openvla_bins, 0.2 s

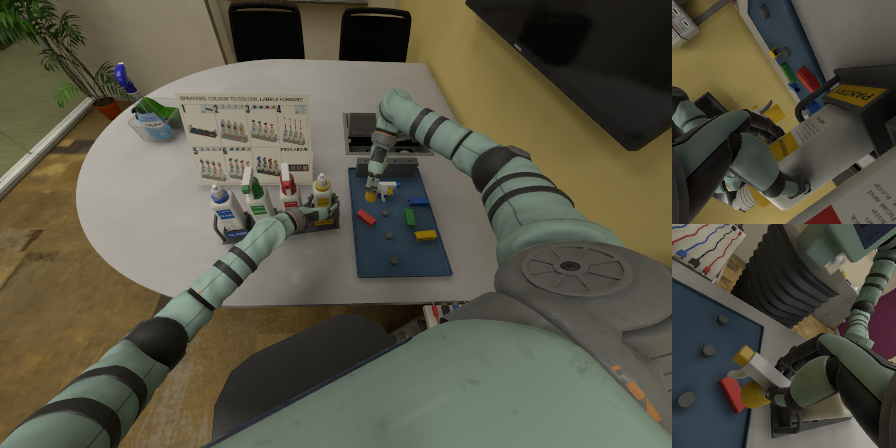R 111 -113 657, -2 54 84, -43 76 -49, 14, tips 12 26 104, 20 52 105, 5 53 105. L -41 -76 672, 12 -67 73, -99 -13 4, 50, tips 12 -8 105, 17 -71 105, 2 -71 105. Base. Head -24 53. Camera 649, 3 -54 -84

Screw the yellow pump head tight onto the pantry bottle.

102 112 99 125 155 169 0 128 128 128 128 128 128 128 128 128 128 128 128 128 128 128 111 128 128 128 128 128 128 128 128 128 128 128 128 128 128
